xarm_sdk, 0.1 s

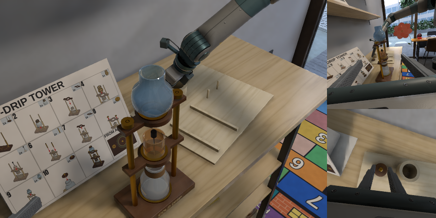R 740 -218 890, 46 2 -89, 3 -100 0, 40. L 484 358 1112, 19 -98 -10, -98 -19 0, 128. Camera 189 480 1611, 46 -59 -67, -78 -62 1
right.set_servo_cartesian([740.4, -218.1, 890.3, -179.7, -27.5, 1.5])
right.set_gripper_position(266)
left.set_servo_cartesian([483.9, 358.0, 1112.1, -178.2, -84.0, -81.0])
left.set_gripper_position(850)

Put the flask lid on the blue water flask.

right.set_servo_cartesian([745.1, -218.3, 862.3, -179.7, -27.5, 1.5])
left.set_servo_cartesian([484.1, 357.8, 1112.1, -178.3, -84.0, -80.9])
